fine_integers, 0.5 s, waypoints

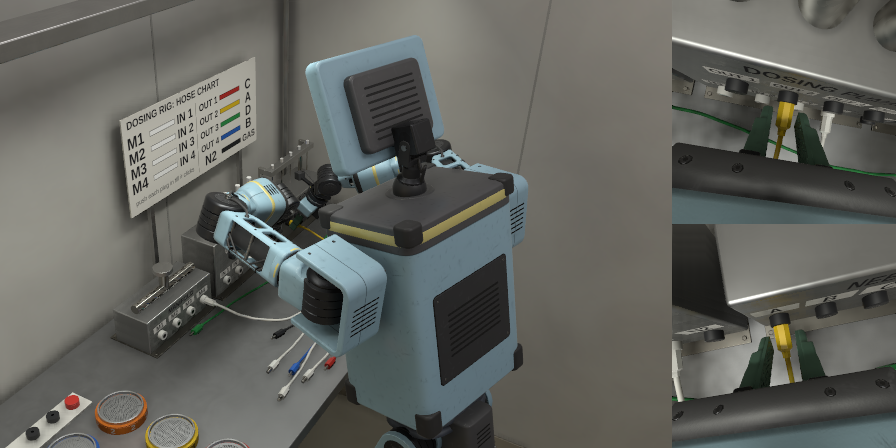R 642 -230 67, 49 14 -86, 30 -95 2, 27. L 573 -1 112, 49 9 -87, 29 -96 6, 27. Base. Camera -768 1066 1218, 59 -62 -51, -70 -71 4
64190,-23017,6707,-29345,-4589,-8110,2718,57290,-113,11218,-29835,-4575,-7973,2721,0,0,0

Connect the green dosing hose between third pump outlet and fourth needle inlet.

60637,-25298,12667,-30088,-1844,-8301,2718,52586,1935,14823,-28516,-7355,-7670,2721,16,4,1
